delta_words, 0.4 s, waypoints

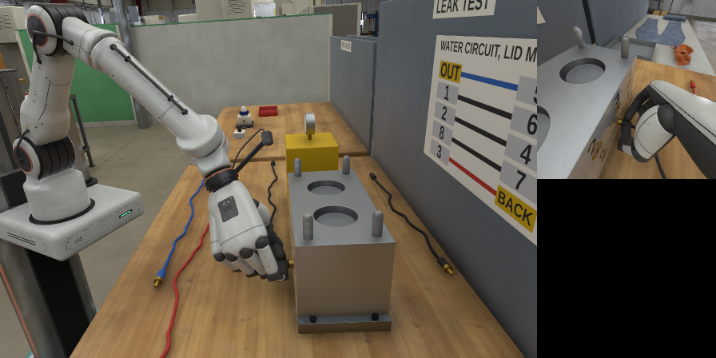R 5 427 575, 47 87 13, 2 14 -99, 2, tips 23 49 155, 26 81 157, 9 64 89, -14 61 80, -31 59 72. Base. Camera 464, -2 38 92, 100 6 0

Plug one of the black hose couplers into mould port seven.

R left 10 up 22 away 2 tipaway 0 open 13t501491500i499511499m500498510r500497509l500498504 B500500500
